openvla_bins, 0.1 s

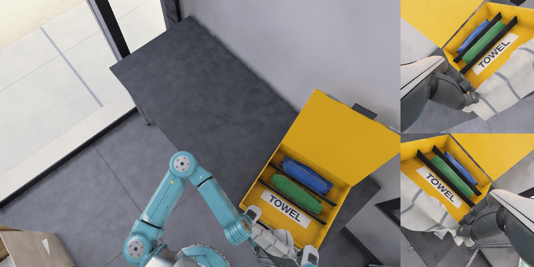R 374 465 1032, -2 48 88, 58 -71 40, 0, tips 15 38 126, 21 52 126, 4 52 126. L 193 342 1091, -3 47 88, -62 68 -39, 0, tips 17 -36 125, 21 -51 126, 3 -48 126. Base. Camera 1339, -4 -39 -92

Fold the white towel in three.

128 130 133 127 127 128 0 128 128 128 128 128 128 128 128 128 128 130 133 127 128 128 0 128 128 128 128 128 128 128 128 128 128 128 128
